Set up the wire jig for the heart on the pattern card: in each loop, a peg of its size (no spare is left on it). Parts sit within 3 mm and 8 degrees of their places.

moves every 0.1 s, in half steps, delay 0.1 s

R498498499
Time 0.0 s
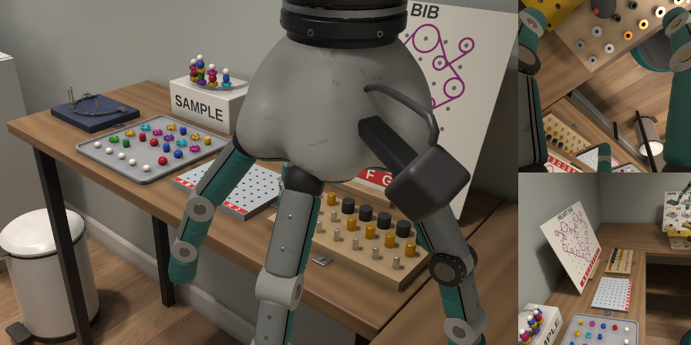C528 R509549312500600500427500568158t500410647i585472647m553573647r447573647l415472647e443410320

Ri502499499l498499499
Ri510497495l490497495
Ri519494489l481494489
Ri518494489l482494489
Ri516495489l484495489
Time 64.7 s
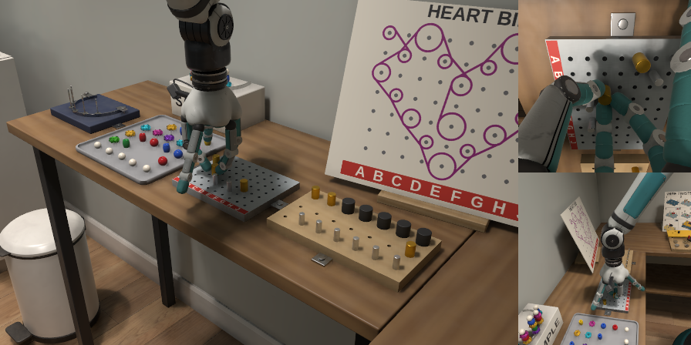C528 R479607461501600500599499489011t500487647i604467637m509511647r491511647l395466636e443466405

R501500498
R501504498
R499506497t500502499i502499499m499498499r501499499l499500500
R499504497t500500501i501500500m500499500r501500500
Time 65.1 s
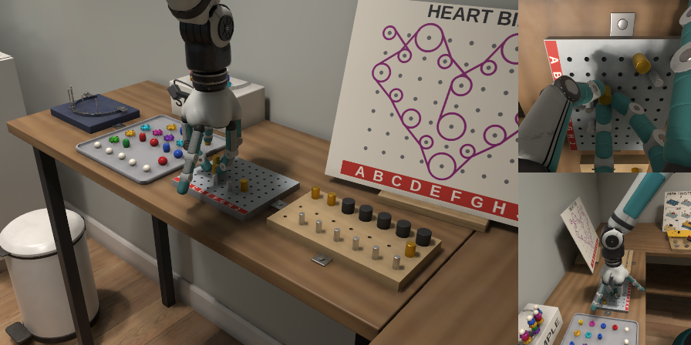C528 R479607461501600500599499489011t500487647i604467637m509510647r491510647l395466636e443467405

Rt500499500m500501500r500501500
R501500498m501501500r499501500l500500501
Rt500499499r499501500l502500502
Rt500498500m501501500r499501500l501500501
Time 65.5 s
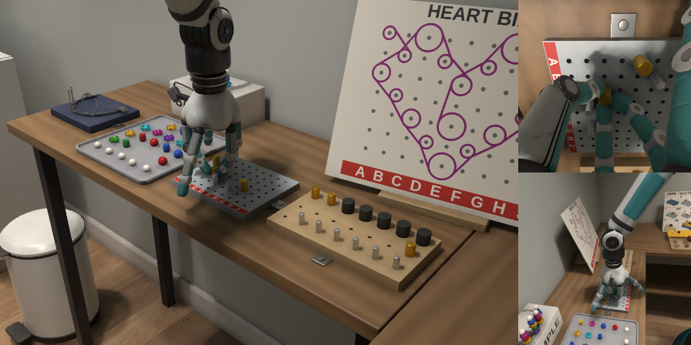C528 R479608461501600500599499489013t500486647i603467637m509511647r491511647l394466635e443468405

R501490498t500496500m502503500r497503500
R500478496l499500499
R508468486502496501500i505498496r499502500l496499497
R524464469499490502500i507497494m500501500l495499496
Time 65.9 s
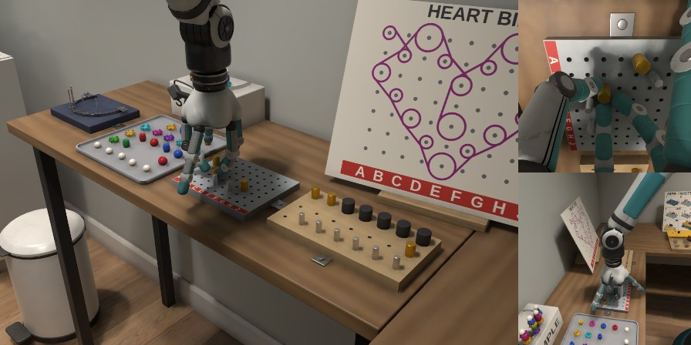C528 R479607461501600500599499489018t500483647i603467638m510513647r489513647l395466636e443466405

R544472449499482502500t500502500i507497493m499499500r502499500l493498494
R560486433500476500500i504498496l496499496
R566496424500474500500i504499496l496499496
R567500422500472500500i503499498
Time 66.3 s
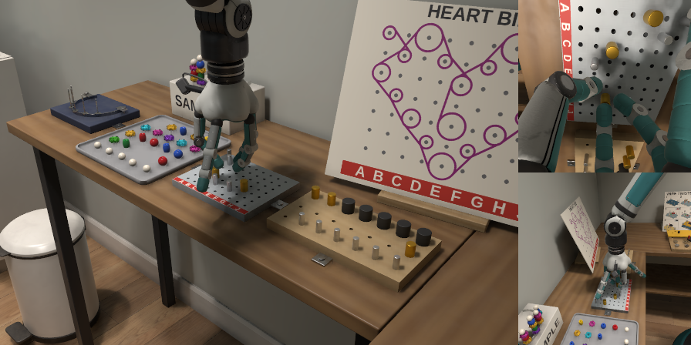C528 R488601451500600500600500502018t500483647i608465634m511514647r490514647l391465633e447461398

R567500422500472500500i505499495l498499498
R568498425500472500500i504499496
R568496425498472499500i503499497
R566498424499474497500
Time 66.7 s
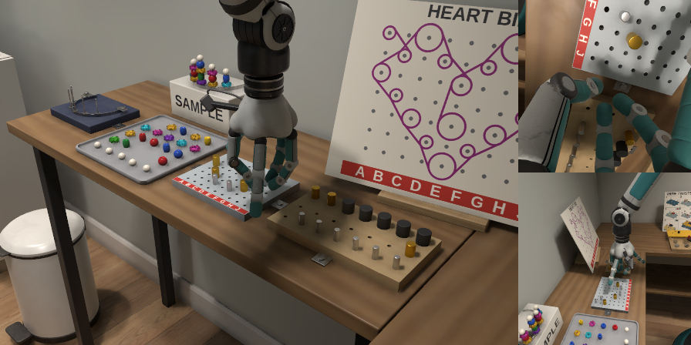C528 R503601435499600501597501523017t500484647i611464631m510513647r490513647l392465634e455460390

R554500436501478498500l494498494
R536504457500484500500
R519512476498492499500l496499496
R507520490l496499496
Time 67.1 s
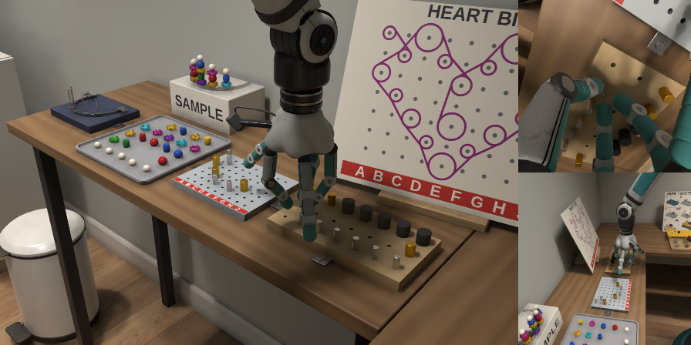C528 R514602421500600501592500539017t500484647i612463629m510513647r490513647l391464633e461461383

R499522497500500500500
R498518499l496499496
R499512497
hold
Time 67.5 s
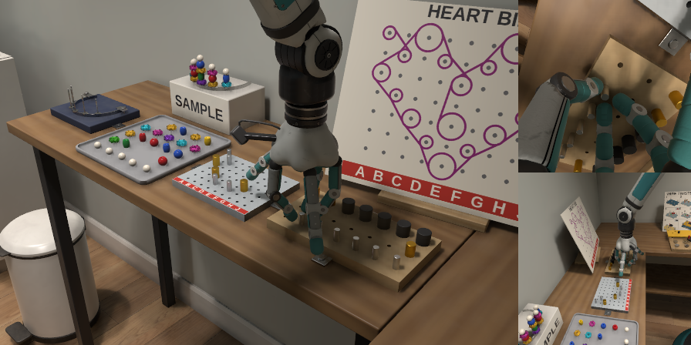C528 R515606420500600500592500540017t500484647i612463629m510513647r490513647l391465633e463464383

hold
R500498500
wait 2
R498498499
R497498501t500505499m497497499r503496499
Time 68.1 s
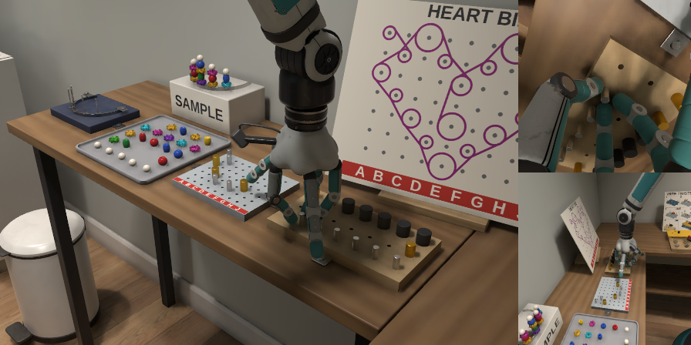C528 R516607420500600500592500540017t500484647i612463629m510513647r490513647l391465633e464465384

Rt500506499m496495499r504495499
Rt500506500
R501498498t500505500m497496500r503496500
Rt500499500m497496500r501500500
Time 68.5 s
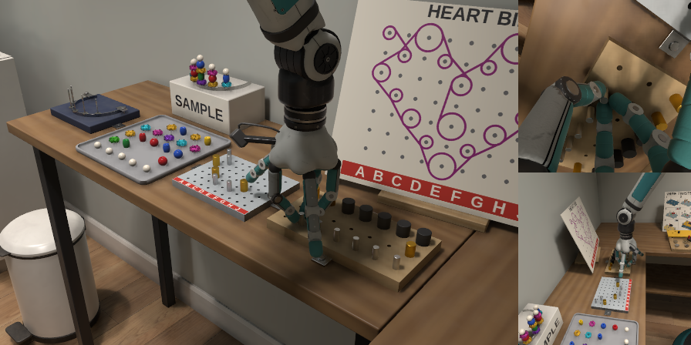C528 R515607421500600500592500540008t500489647i612463629m507510647r493510647l391465633e464465384

Rt500502499m499499499r501499499
Rt500505497i497501503m498498497r503497497l498499498
Ri495502505m499499498r502497498l500499500
R499490497i494502505m498498498l501500501
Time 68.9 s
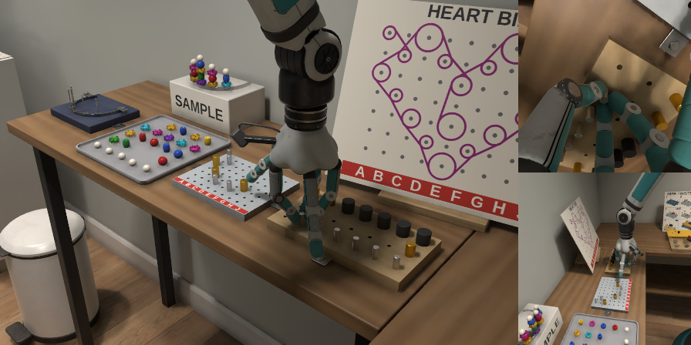C528 R515607421500600500592500540006t500489647i612464630m507509647r493509647l391465633e464465384

R498476499t500504498l501500501
R493464510r502496498
R483454528i496501503l501501501
R472458549
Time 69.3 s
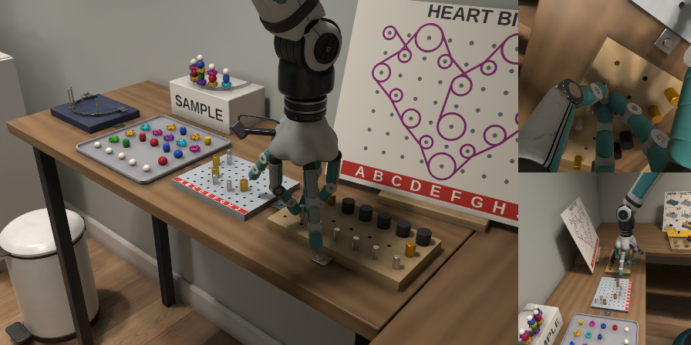C528 R515603422500600500592500540006t500490647i606466635m507509646r493509647l392465634e462462383

R463474565
R461490574
R459496578
R457498577
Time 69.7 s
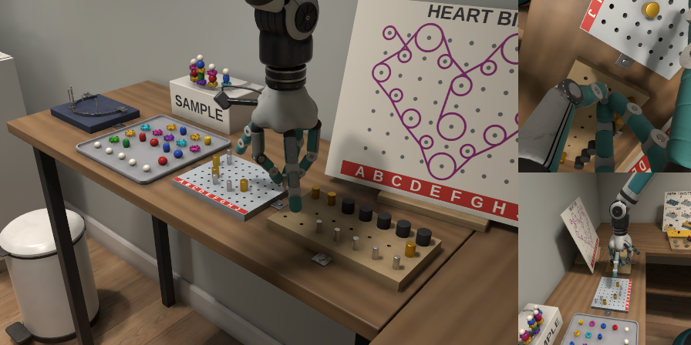C528 R508597435500600500592500540006t500490647i603467637m507509646r493509647l393465635e456460388

R460498576
R458502576
R460508576
R462518571
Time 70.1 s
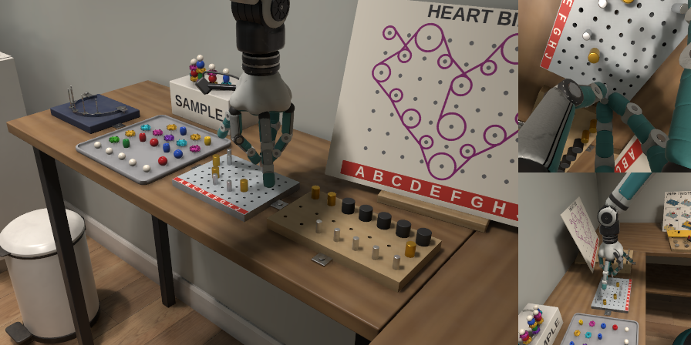C528 R499597453500600500592500540006t500490647i602467638m507509646r493509647l393465635e451464397

R466526564
R475528546
R489522521
R497512503
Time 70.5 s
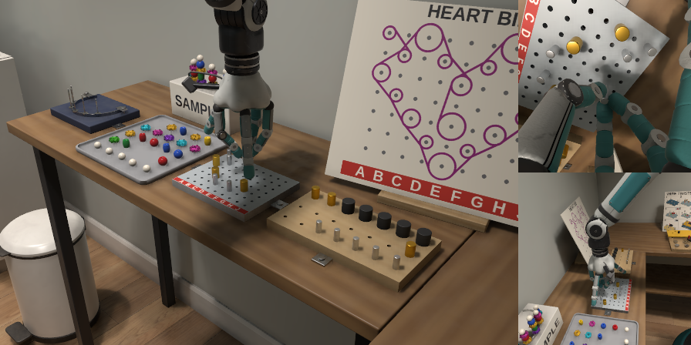C528 R491603467500600499592500540006t500490647i602467638m507509646r493509647l393465635e448472405

R500504496
hold
hold
hold
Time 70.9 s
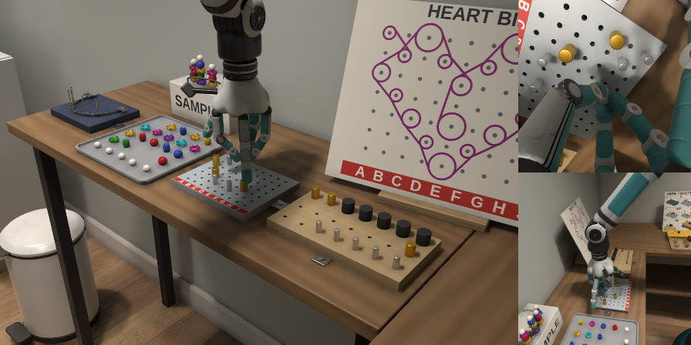C528 R491605468500600500592500540006t500490647i602467638m507509646r493509647l393465635e448473406

hold
R501498498
R501500498
R499504497
R499506497
R501506498
R501504498
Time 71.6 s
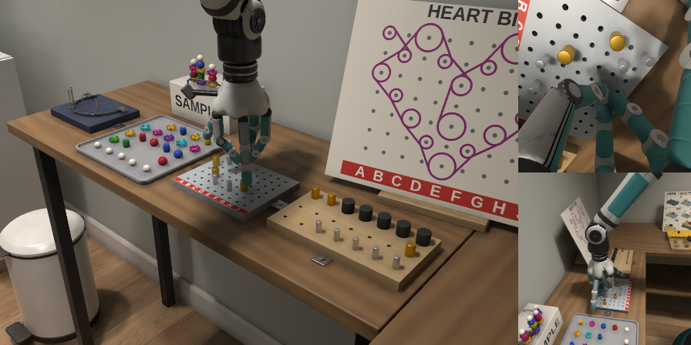C528 R491606468500600500592500540006t500490647i602467638m507509646r493509647l393465635e448474406

hold
hold
hold
R501502498
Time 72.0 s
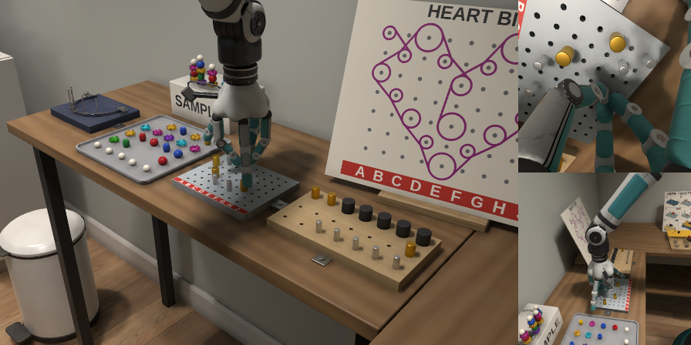C528 R491607468500600500592500540006t500490647i602467638m507509646r493509647l393465635e448475406

R501506498t500503499i499500500m499498499r501497498
R499506497t500501500i499500500m500499500r501499500
R499504497t500499500i501500500m500501500r500501500
Ri501500500m500501500r500501500
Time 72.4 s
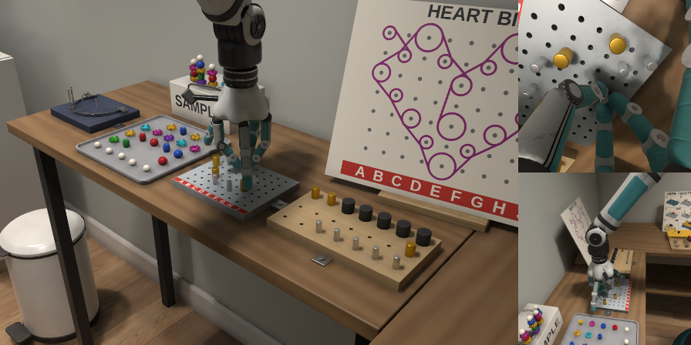C528 R491608468500600500592500540007t500489647i601467638m507509647r493510647l393465635e448476407

Rm500501500r499501500
Rt500499500m501501500
R502496496t500497500m502503500r498503500
R502484496t500497500m501502500r499502500
R502472495t500497500i505498496l497499498
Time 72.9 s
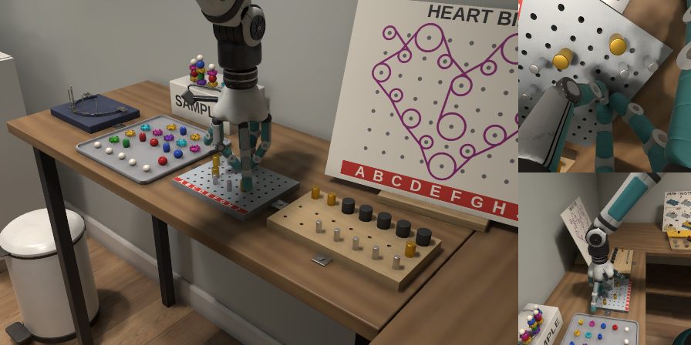C528 R491608468500600500592500540010t500488647i602467638m508511647r492511647l393465635e449476407

R519466482i508497494l496498496
R537466466500498500500i508497493l496498496
R555478450500496500500t500496500i506498495m502504500r498503500
R568492440500496500500l496499496
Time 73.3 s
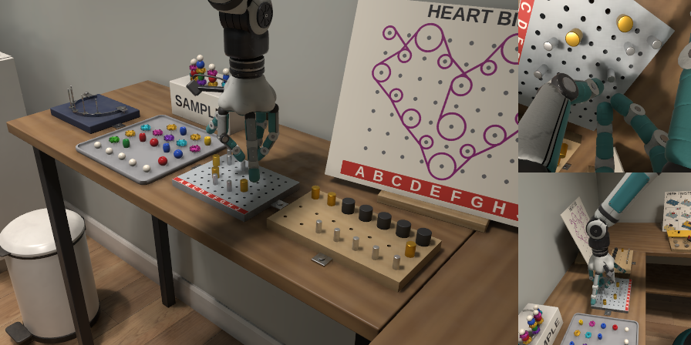C528 R494603466500600500592500540014t500485647i608465633m509512647r491512647l391465633e450471403

R573498434500496500500m502503500
R573498434i503499497
R572498436500498500500
R568500440500496500500r500500499
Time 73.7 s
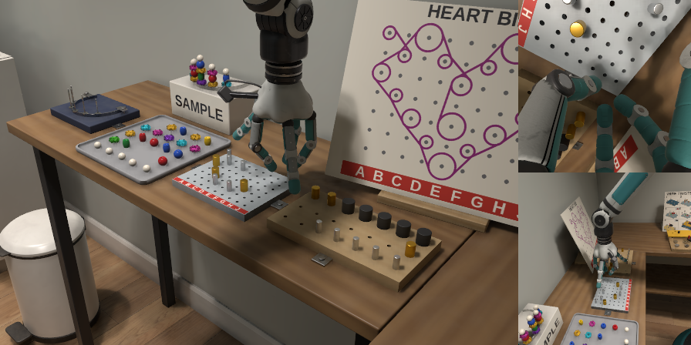C528 R511601451500600500590500543021t500481647i611464631m511515647r489515647l391465633e457471396

R551502455i503499497
R530506472
R515514487
R504522495i502500498
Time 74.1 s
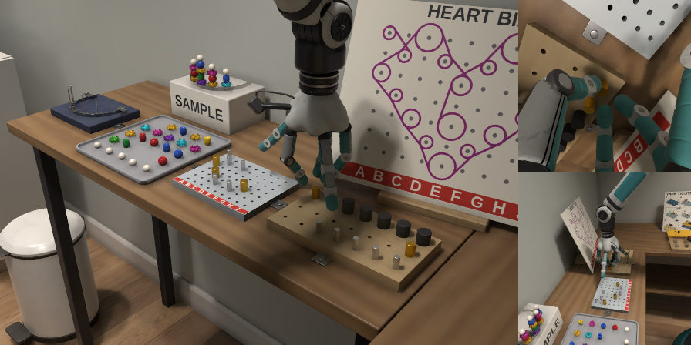C528 R522602441499600500589500545021t500481647i612463630m511515647r489515646l391465633e463473391

R498522499
R498516499
R498506499
Ri503499497
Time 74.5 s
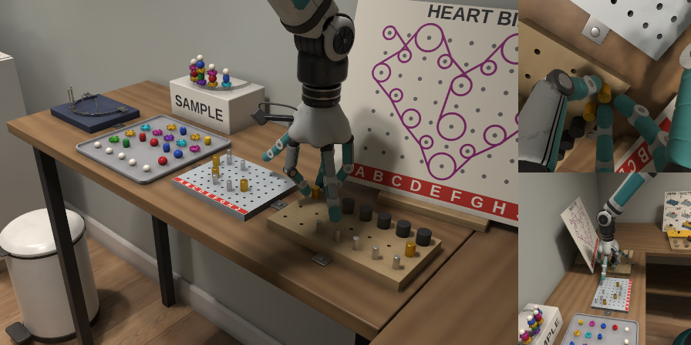C528 R523607441500600500589500545021t500481647i611464631m511515647r489515646l391465633e465476392

R499498497
hold
Rt500503499i502499498m499498500r500499500
Rt500506499m497496500r502497500
Rt500506500m497496500
